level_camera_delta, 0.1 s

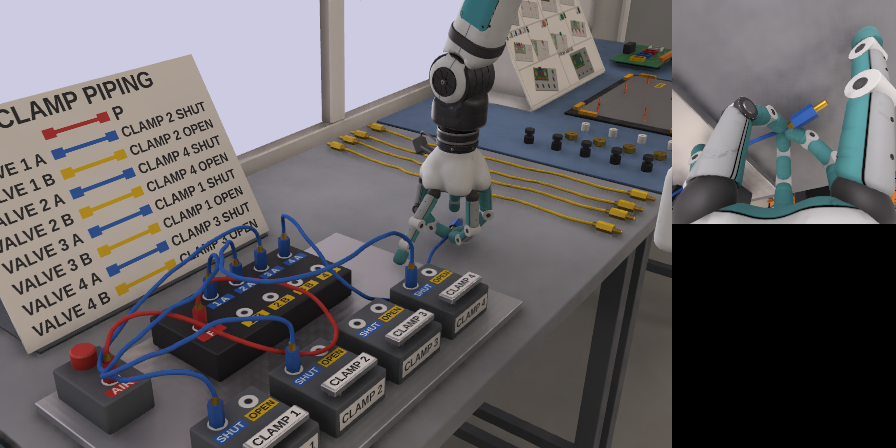R 169 542 1029, 0 100 0, 88 0 -48, 2, tips 0 -8 132, 101 -32 139, 5 7 132, -6 7 132, -108 -35 133. Base. Camera 558, 0 45 89, 100 1 0

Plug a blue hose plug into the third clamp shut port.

R500493500500500500498t500505497i493502504m498497498r503496497l506502505 B500500500
